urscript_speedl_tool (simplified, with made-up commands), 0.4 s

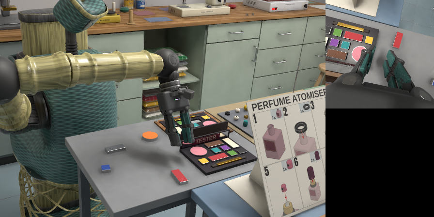R 84 568 1025, 26 88 -40, -89 6 -45, 33. Camera 641, 2 42 91, 100 -5 0

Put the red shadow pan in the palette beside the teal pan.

speedl(in_tool([0.167, 0.101, 0.090, -0.09, 0.02, 0.03]), a=5)
rq_move(174)
